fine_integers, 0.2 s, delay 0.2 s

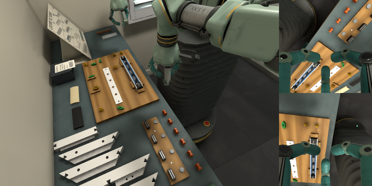R 342 -284 970, 0 0 -100, -91 42 0, 24, tips 0 -20 132, 18 10 133, -17 10 133. L 343 205 969, 0 0 -100, 39 92 0, 24, tips 0 20 132, 17 -10 133, -17 -10 132. Base. Camera 558 547 1368, -20 -61 -77, -91 40 -8
34184,-28439,96987,16858,-26503,-38,2400,0,-1953,13246,1763,1025,13281,-1736,1009,13281,34250,20492,96949,-6252,-30770,-17,2359,0,1983,13232,1689,-992,13258,-1737,-987,13211,0,0,0

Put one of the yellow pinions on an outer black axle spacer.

37720,-28780,96386,16863,-26513,-42,2429,0,-1956,13177,1758,1007,13306,-1797,1036,13304,34197,20502,96980,-6249,-30775,-20,2392,0,1987,13155,1719,-990,13291,-1762,-992,13225,-5,-4,-1
